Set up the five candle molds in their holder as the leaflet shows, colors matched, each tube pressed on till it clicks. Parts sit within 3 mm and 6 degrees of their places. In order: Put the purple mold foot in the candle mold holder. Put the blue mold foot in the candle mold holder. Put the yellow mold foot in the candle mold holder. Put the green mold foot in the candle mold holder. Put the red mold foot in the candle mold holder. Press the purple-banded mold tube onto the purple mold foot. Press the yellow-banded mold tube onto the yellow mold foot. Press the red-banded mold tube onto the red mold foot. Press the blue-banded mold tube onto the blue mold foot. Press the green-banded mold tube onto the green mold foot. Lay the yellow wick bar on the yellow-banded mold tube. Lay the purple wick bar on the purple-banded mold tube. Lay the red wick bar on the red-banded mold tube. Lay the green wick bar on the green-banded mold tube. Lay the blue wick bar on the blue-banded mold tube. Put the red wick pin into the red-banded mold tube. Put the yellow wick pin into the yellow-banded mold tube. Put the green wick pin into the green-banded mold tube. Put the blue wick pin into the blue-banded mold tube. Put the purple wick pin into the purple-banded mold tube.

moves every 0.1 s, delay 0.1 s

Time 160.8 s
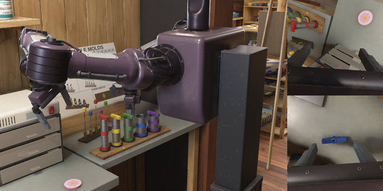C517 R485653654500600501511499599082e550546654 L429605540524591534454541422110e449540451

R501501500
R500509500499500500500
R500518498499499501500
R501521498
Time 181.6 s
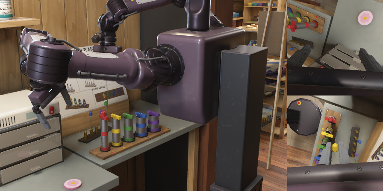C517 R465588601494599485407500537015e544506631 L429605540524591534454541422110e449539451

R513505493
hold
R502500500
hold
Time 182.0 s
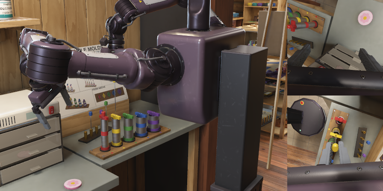C517 R471590598494599484407501537015e548507634 L428605540524591534454541422110e449539451

hold
hold
R502502501
R502506501
R502507500
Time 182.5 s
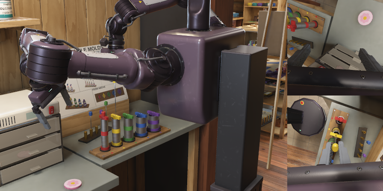C517 R472591598495599484407501537015e548507634 L429605540524591534454541422110e449539451

R502507500
R502507500
R502508500
R502514500
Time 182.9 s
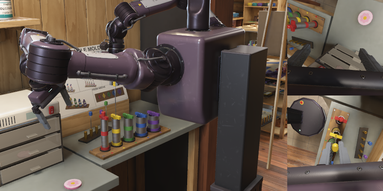C517 R472594598494599484407501537015e547509635 L428605540524591534454541422110e449539451

R502522500
R501527500
R501530500
R501531500
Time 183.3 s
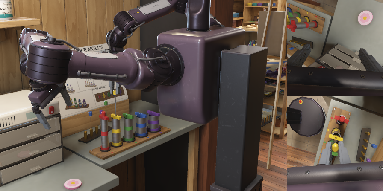C517 R472605598495599484407501537015e544513637 L428605540524591534454541422110e449539451

R502531500
R502527501
R502522500
R502516500
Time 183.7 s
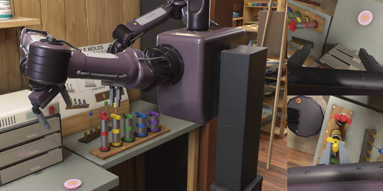C517 R472617598495599484407501537015e540519639 L428605540524591534454541422110e449540451

R502511500
R501508500
R501508500
R502508500
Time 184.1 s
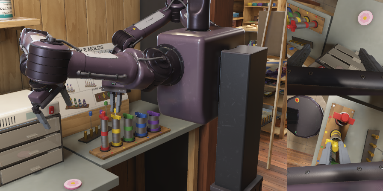C517 R472623598495599484407501537015e538522639 L428605540524591534454541422110e449540451

R501508500
hold
hold
hold
R502501501499500500512
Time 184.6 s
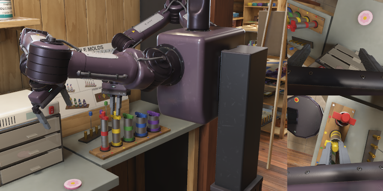C517 R471625598494599484407501537015e537524640 L429605540524591534454541422110e449539451

hold
hold
R502501500
hold
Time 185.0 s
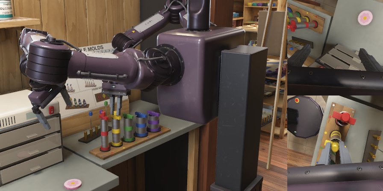C517 R472625598495598484407501537025e537524640 L428605540524591534454541422110e449539451

hold
hold
hold
R501487501501499500507
R500475506501498500500
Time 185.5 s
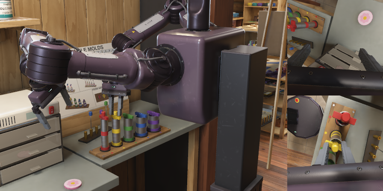C517 R472626598495598484407501537027e537524640 L428605540524591534454541422110e449540451

R496474520502497500500
R492480534503495499500
R489488543504494499500
R488494547504494499500
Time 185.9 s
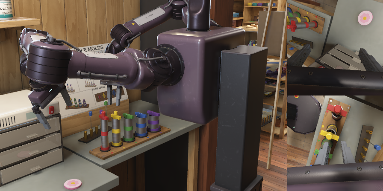C517 R469616606496599486405501532027e540518638 L429605540524591534454541422110e449540451

R488498548504494499500
R488499547505494499500e488505494
R488501546505494500500e485509494
R488503546504494500500
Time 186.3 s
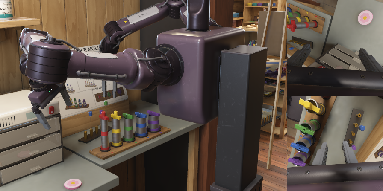C517 R463614627499600492403500523034e537518636 L428605540524591534454541422110e449540451

R489507544504494500500
R490510539504495500500
R494515527504496500500
R497515515503497500500
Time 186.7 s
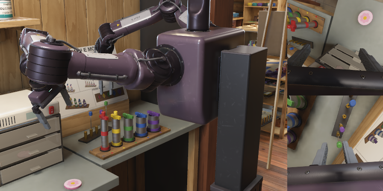C517 R457618646500600498401500514034e530522633 L428605540524591534454541422110e449540451

R500510506
R502503502
hold
hold
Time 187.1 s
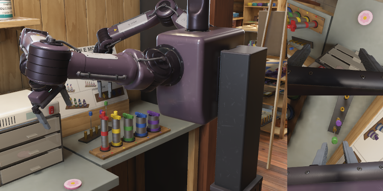C517 R456622650500600500401500512034e528525633 L428605540524591534454541422110e449540451

R502509500
R502518500
R502521501
R502518501
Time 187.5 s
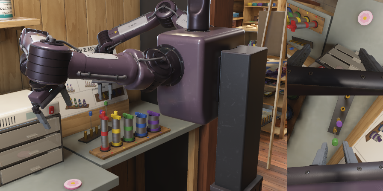C517 R456626650500600500401500512034e527527633 L428605540524591534454541422110e449540451

R502511500
hold
hold
hold
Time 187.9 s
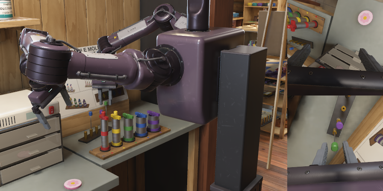C517 R456632650500600500401500512034e526530634 L428605540524591534454541422110e449540451

R502499500500499500467
hold
hold
hold
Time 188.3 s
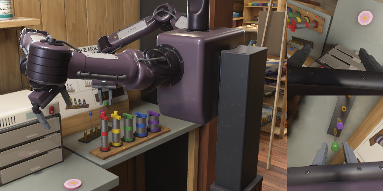C517 R456631650500600500401500511034e526530634 L428605540524591534454541422110e449540451

hold
hold
hold
hold
R502483500
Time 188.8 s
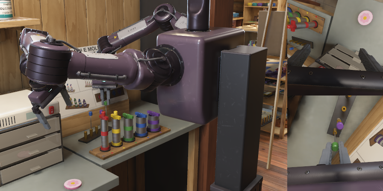C517 R456631650500600500401500511015e526530634 L428605540524591534454541422110e449540451

R502466500
R503454498
R506449494
R512449486
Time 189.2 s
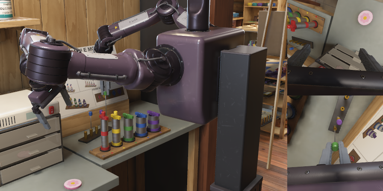C517 R456616649500600500401500511015e529523632 L428605540524591534454541422110e449540451

R518455478500501500500
R524467468
R529477461
R532486457
